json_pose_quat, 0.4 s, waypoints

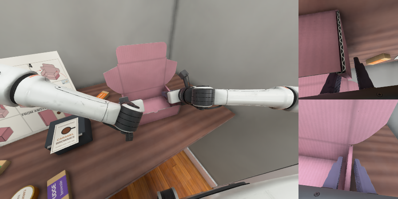R 558 -214 41, 81 10 -57, 13 -99 0, 30. L 526 25 41, 81 11 -58, -13 99 1, 30. Base. Head -13 43. Camera 151 -18 403, 71 -16 -68, -22 -97 0
{"right": {"position": [0.558, -0.214, 0.041], "rotation": [0.028, -0.885, -0.057, -0.462], "gripper": 0.030}, "left": {"position": [0.526, 0.025, 0.041], "rotation": [0.459, -0.054, 0.886, 0.031], "gripper": 0.030}, "base": [0.000, 0.000, 0.000], "head": [-0.226, 0.751]}

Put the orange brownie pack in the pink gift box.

{"right": {"position": [0.559, -0.214, 0.146], "rotation": [0.028, -0.884, -0.057, -0.463]}, "left": {"position": [0.525, 0.025, 0.144], "rotation": [0.460, -0.054, 0.886, 0.031]}, "base": [0.000, 0.000, 0.001]}
